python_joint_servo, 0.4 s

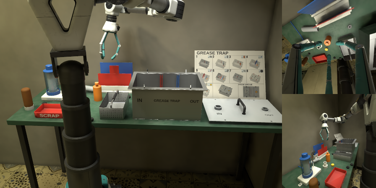R joints 61 56 -67 104 -95 86 24, 450 -179 257, -6 20 -98, -94 -34 -2, 58, tips 0 -35 200, 30 18 199, -30 18 199. Torso joints 481. Base. Camera -976 -82 610, 90 -19 -39, -21 -98 -1
arm.servo_j([1.068, 0.985, -1.170, 1.822, -1.659, 1.507, 0.421])
arm.gripper.move(0.058)
arm.move_thumb(0.000, -0.035, 0.200)
arm.move_index(0.030, 0.018, 0.199)
arm.move_middle(-0.030, 0.018, 0.199)
torso.move(0.481)
base.move(0.000, 0.000, 0.000)

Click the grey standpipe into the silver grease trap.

arm.servo_j([1.287, 0.923, -1.381, 1.791, -1.655, 1.513, 0.205])
arm.gripper.move(0.057)
arm.move_thumb(0.000, -0.035, 0.199)
arm.move_index(0.030, 0.018, 0.200)
arm.move_middle(-0.030, 0.018, 0.200)
